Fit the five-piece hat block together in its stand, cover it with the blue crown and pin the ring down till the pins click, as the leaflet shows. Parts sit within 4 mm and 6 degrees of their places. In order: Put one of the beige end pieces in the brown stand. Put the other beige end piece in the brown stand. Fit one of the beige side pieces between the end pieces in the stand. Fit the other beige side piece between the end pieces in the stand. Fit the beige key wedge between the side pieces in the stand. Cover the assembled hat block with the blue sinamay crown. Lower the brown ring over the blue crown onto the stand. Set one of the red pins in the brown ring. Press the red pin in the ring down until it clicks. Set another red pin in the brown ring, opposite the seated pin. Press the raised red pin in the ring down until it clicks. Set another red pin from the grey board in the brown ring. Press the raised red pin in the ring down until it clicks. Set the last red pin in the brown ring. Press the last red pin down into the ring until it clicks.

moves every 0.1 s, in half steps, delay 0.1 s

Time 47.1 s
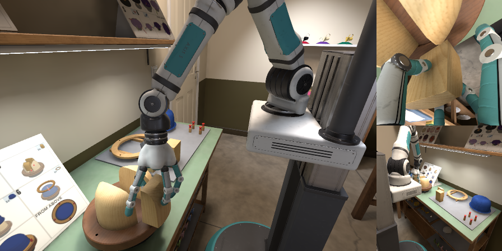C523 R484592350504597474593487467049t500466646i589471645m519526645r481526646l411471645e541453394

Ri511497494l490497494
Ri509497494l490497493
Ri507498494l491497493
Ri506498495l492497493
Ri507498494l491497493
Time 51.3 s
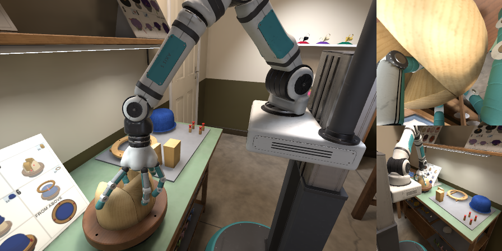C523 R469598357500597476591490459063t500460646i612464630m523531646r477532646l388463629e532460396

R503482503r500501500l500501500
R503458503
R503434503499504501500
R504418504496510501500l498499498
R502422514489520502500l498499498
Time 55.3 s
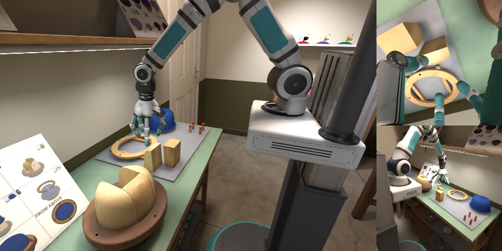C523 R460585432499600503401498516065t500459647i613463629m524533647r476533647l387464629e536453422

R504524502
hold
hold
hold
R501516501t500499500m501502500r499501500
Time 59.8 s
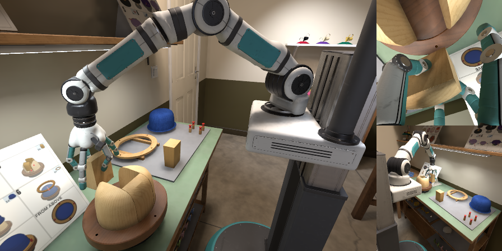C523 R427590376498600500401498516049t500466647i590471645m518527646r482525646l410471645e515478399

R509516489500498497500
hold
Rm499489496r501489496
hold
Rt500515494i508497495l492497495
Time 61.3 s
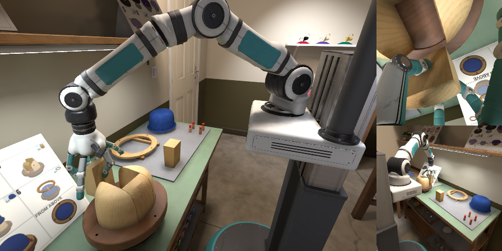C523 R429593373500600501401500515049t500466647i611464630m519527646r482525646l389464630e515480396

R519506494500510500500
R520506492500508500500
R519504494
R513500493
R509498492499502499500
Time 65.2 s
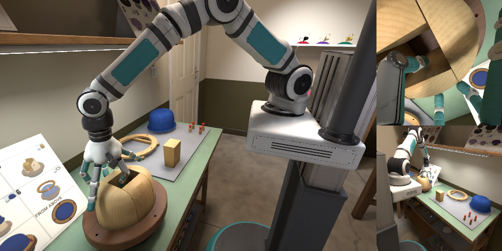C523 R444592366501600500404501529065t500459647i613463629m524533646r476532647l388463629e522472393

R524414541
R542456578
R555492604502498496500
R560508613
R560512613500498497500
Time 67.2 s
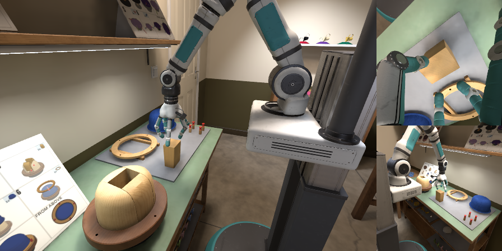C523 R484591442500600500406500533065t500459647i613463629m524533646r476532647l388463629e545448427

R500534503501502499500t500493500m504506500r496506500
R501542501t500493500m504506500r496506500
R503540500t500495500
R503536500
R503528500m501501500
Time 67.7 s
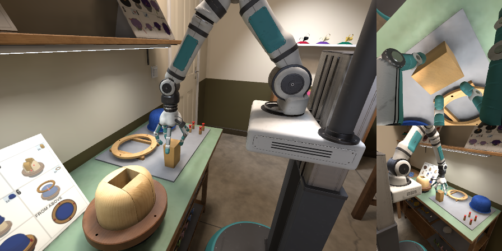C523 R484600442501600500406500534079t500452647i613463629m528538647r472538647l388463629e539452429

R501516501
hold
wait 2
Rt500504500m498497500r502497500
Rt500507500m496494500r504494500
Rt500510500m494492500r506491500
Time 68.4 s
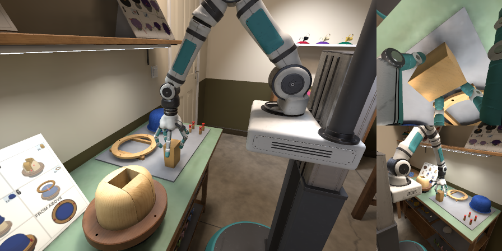C523 R483604442500600500406500534080t500452647i613463629m528539647r472539647l388463629e536454429

Rt500511500m493491500r507490500
Rt500512500m493490500r507491500
Rt500503499m499498499r502498499
Rt500510495i498501502m496494497r505493496l504501503
Rt500519491i495502504m492488494r508486493l506502505
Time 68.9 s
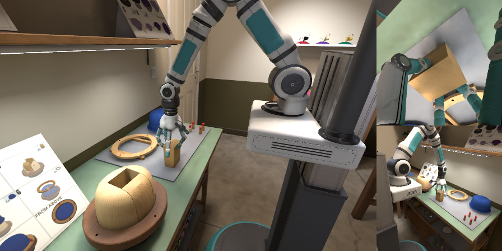C523 R484604442500600500406500534057t500463648i613463629m521530647r479530648l388463629e536454429

Rt500522490i494502505m490485493r510484492l506502505
Rt500523490i494502505m490484493r510482492l506502505
R504490502i494502505m492484493r509482492l506502505
R504476502i494502505m494484494r507482493l506502504
R503460500t500523490i494502504l506502504
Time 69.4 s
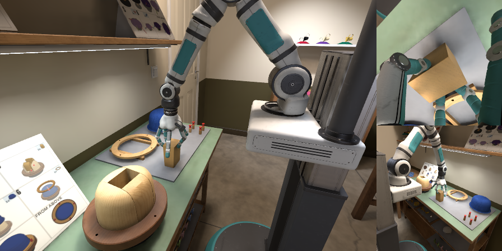C523 R484603442500600500406500534053t500465646i606466635m518529645r482529646l395466636e536454429

R503446500i494502504r506482493l506502504
R498434486499500501500i494502504m495483494l507502504
R489424464500500503500i493502504r505481493l507502504
R481422438501498504500m496483494l507502504
R474430415
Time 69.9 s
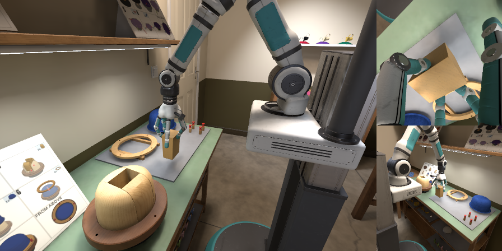C523 R482589438499600500406499534053t500464646i597469642m518529645r482528646l405469642e546447425

R469436404497498503500i497501502r505481493l504502502
R467440402497498503500
R469438404i497501501m497482494r504481493l502501501
R469438404499502501500i499500500
R467438402
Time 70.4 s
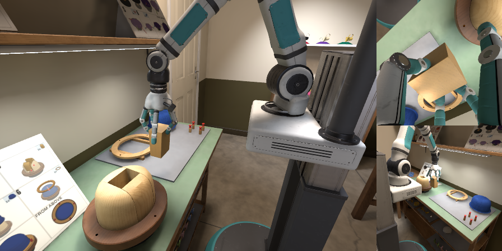C523 R474571413497600500406497533053t500464646i591470645m518528646r482528646l410471645e554443416

R467438402497504500500i499500500r503480493
R469438404496506501500
R469438404496506501500m498482493r502480493
R469438404497506503500
R469440404497506503500
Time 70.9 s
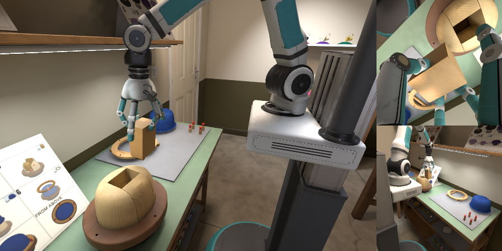C523 R464555387496600499407497537052t500464646i589471645m518528646r481527646l411471645e554443408

R471448410497504503500m499482494r502481493
R475464420497504503500
R483496440499504499500
R490538468502506490500t500524489m500482494r501481493
R496562490503506489500
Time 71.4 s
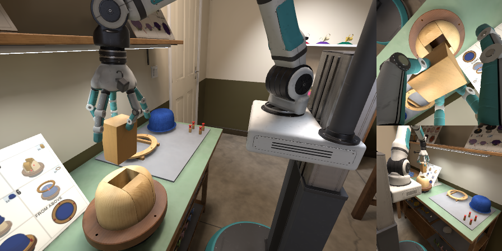C523 R457545365494600498409495541052t500464646i589471645m518528645r481527646l411471645e549447401

R500560500500504494500
R504540502m501482494r500481493
hold
hold
hold
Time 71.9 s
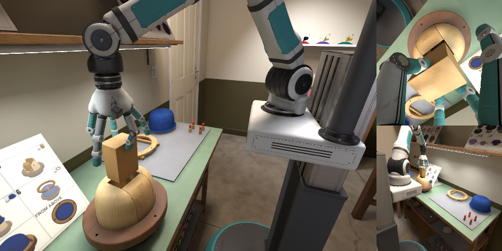C523 R456558362500600500410501544053t500463646i589471645m519527645r481527646l411471645e542452398

hold
R499504496507500496500m502482494r499481494
R496508493513498493500
R496512490512498495500
R500510494506500497500
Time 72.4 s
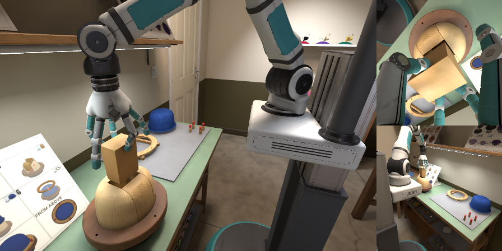C523 R455559361503600505410501543053t500463646i589471645m519527645r481527646l411471645e539454395

R500508497t500525489m503483495r498481494
R500506497
R501510499499500501500
R504512504494500503500
R508518512490500504500m504482494r497481494
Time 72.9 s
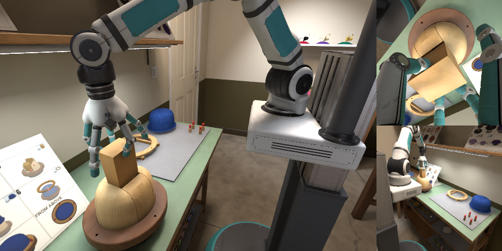C523 R454563360504600507410501543053t500463646i589471645m519527646r481527646l411471645e537456394

R509524516488500505500
R508540512491500505500
R505550506
R504554502r496480494
R503548503
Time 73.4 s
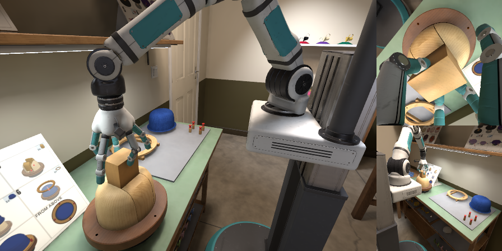C523 R456572362501600500410501543053t500463646i589471645m519527646r481527646l411471645e536456395

R503536503
R503526503m505482495r496481494
R504522502
R504522502
R503514500
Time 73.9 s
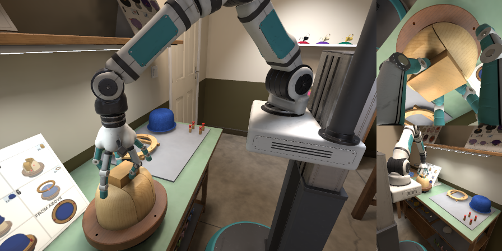C523 R456583362501600500410501543053t500463647i589471645m520527646r480527646l411471645e532460394

hold
hold
Rt500518493i501500500m503488497r498486497l499499500
Rt500498502i507498496m517506504r483505504l493497496
Rt500459502i515495490m528532503r472532503l484495490
Rt500430488i520493485m540554493r460555493l480494485
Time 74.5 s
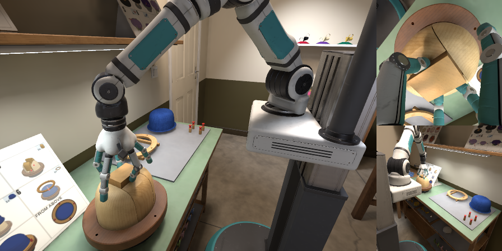C523 R455584362500600500410500543060t500461648i592470643m525528648r476527647l408470644e531461393

Rt500430481i518494486m536560482r458564479l482495486
Rt500458481m521537484r473545478
Rt500481488m514523484
Rt500490493i502500499
Rt500492493l499499499
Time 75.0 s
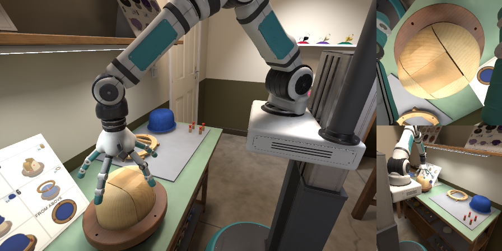C523 R456585362501600500410501543158t500390633i611464630m567591633r431594630l388464629e531461393

Rt500496495r499502499
hold
hold
R503482506
R502468517499500501500
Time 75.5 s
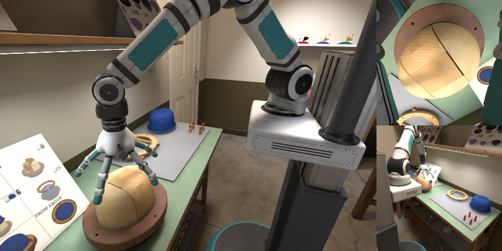C523 R456585362501600500410501543158t500383627i613464629m570595629r430596629l388464629e531461393

R503474557497500500500
R504492599499502496500
R503504622499504496500
R503510628497506497500
R504510629497504497500
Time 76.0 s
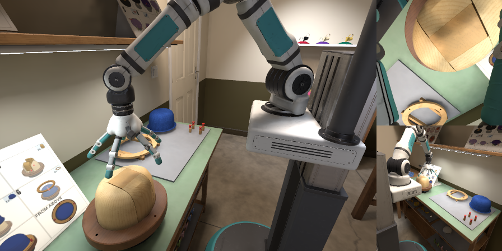C523 R456582384502600498411503545158t500383627i613464629m570595629r430596629l388464629e533457402

R504508629497504497500
R505508626497502500500
R505508626497502503500
R506508628497502503500
R504510629498502504500
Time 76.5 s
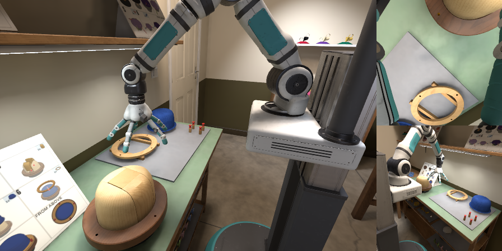C523 R457585418503600494412505547158t500383627i613464629m570595629r430596629l388463629e533456418

R504510629500500506500
R506508628498500507500
R506508628498500507500
R505508626500498508500
R505510626504498510500
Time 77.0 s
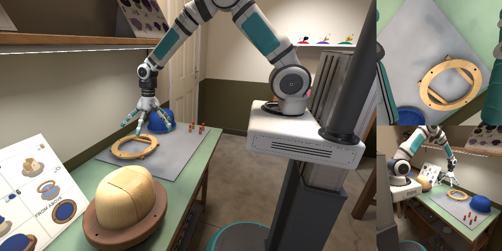C523 R457588453497600491412502547158t500383627i613464629m570595629r430596629l388463629e533458433

R506510628505498512500
R506508628505496512500
R505508626505496512500
R505508626507496510500
R505510626508494512500
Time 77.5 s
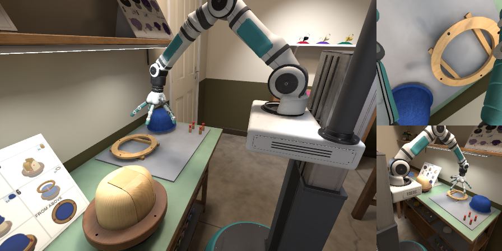C523 R458591487488599494410492544158t500383627i613464629m570595629r430596629l388463629e533463449

R506510625509494513500
R506508625511496512500
R505508626514496512500
R505510623514496512500
R505508618514496512500
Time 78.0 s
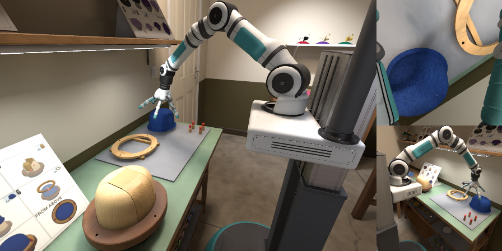C523 R458593522477597502410478538158t500383627i613464629m570595629r430596629l388463629e535472464

R504508608514496509500
R504508578511498506500
R502506544508500506500
R501502518506500503500
hold
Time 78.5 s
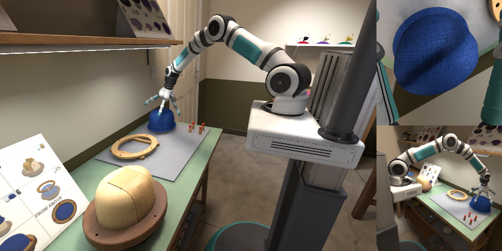C523 R459596543471595509411470533158t500383627i613464629m570595629r430596629l388463629e536481474

hold
hold
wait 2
R502498496
hold
hold
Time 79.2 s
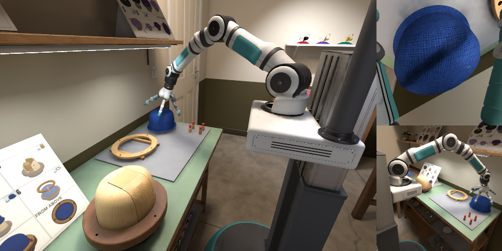C523 R459596543471595510411469533158t500383627i613464629m570595629r430596629l388463629e536482474

hold
R499502499497500494500t500503502i496501502m498497502r503496502l504501502
R494508500496500487500t500507506i492502505m495494505r505493505l506502504
R493516501494500481500t500505504i490503506m494492506r506491506
R491518502492500477500t500504504i495502503m497496503r503496502l505502503
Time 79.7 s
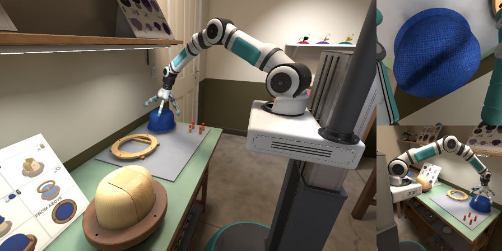C523 R458598543477597508409476533158t500387631i607465632m567591632r434591632l393465632e534484474

R491520502493498474500t500505504i496501502m497497502r503497502l505502503
R491520502493500474500t500504503i497501502r502498502
R494520503492500480500t500510506i487504507m493490507r508490507l512504507
R496522501495500486500t500501501i499500501m500499501r500499501l501500501
R499526499r499501499
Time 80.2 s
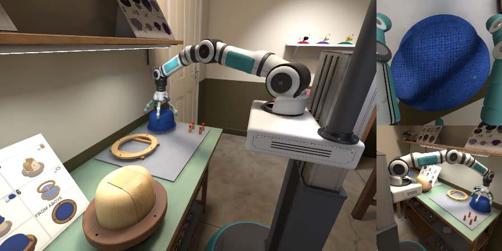C523 R456604544498600500406498534158t500396637i597468638m561584638r440583638l402468637e527504477

R500528497
R501516499i503499498m501502498
Rl499500499
R501498499
hold
Rt500503502i498501502m499499502r500499501l502501502
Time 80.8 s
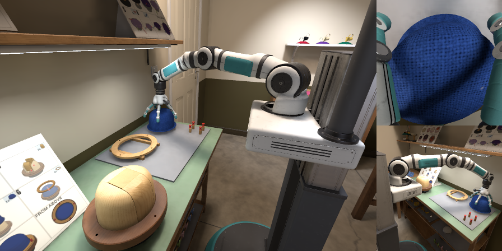C523 R456609544500600500406500534158t500393636i602467636m563586636r437586636l399467636e526511478

Rt500506504i495502504m497496504r503497503l505502504
Rt500510507i491503507m495493507r505494506l509503507
Rt500511507i489503507m493491507r506492507l511503507
Rt500511507i488504507m493490507r506491507l511503507
Rt500510504i499500500m493490505r507490506l501500500
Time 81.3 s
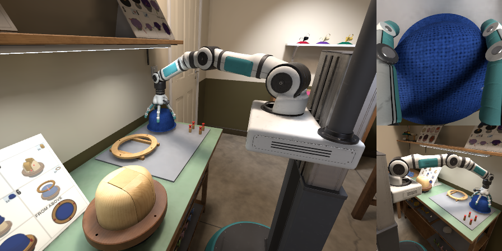C523 R456609544500600500406500534158t500402642i595469641m559581641r441582640l405469641e526511478

Rt500508503m493490504r507490505
Rt500506501m494492502r506491503
Rt500502500r504494501
Rt500496498i493502503m496495502r504495502l507502503
Rt500501500i487505506m493490504r508490504l514505506
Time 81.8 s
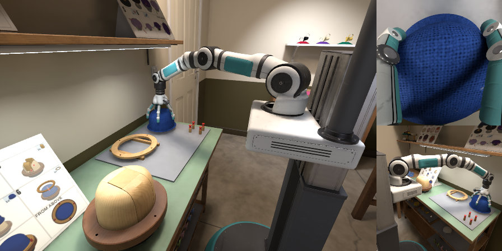C523 R456609544500600500406500534158t500411646i595469641m551570646r449570646l405469640e526511478

Rt500506502i482506508m490486505r511486505l519507508
R503494497t500506502i483506507m489485505r511485505l517506507
R503482497
R501462499t500505502i485506506m489486504
R501442499t500506502i487506506l514506506
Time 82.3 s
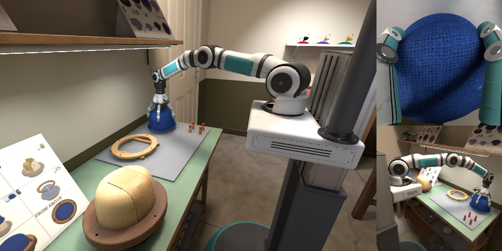C523 R456606544500600500406500534156t500410645i591469643m550567648r450567648l409469642e526510477

R503432497501500501500i488506505m489488503r510488503l513506505
R510438496502500509500l512506505
R514448495506500519500
R520460492509500527500
R523468490510500532500r511488503
